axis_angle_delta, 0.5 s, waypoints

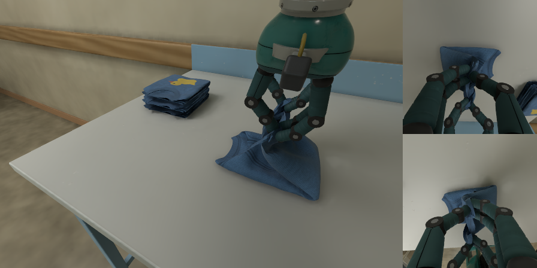R 539 -54 904, -8 -1 -100, -25 -97 2, 0, tips 0 -6 142, 12 7 145, -12 7 145. L 442 -32 905, 16 -4 -99, 24 97 0, 0, tips 0 7 143, 12 -8 145, -12 -6 145. Base. Head 14 35. Camera 193 22 1054, 79 20 -58, 25 -97 0

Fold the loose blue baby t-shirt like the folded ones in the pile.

right position: 0.7 3.0 -4.2; rotation: 0.72 0.69 -0.07 0.6; thumb: 0.0 1.4 -0.7; index: 0.0 -1.3 -0.6; middle: 0.0 -1.3 -0.6
left position: 0.7 3.0 -4.1; rotation: -0.91 0.42 -0.02 0.9; thumb: 0.0 -1.5 -0.8; index: 0.0 1.4 -0.6; middle: 0.0 1.2 -0.5
